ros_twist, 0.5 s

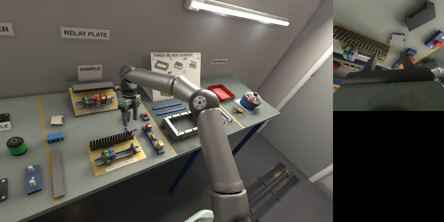R 608 60 84, -38 -1 -93, 43 -89 -16, 66. Camera 95 368 696, 54 -55 -64, -51 -82 26

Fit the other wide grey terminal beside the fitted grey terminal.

twist: {linear: {x: 0.023, y: -0.031, z: -0.080}, angular: {x: -0.34, y: 0.08, z: -0.24}}
gripper: {position: 0.066}
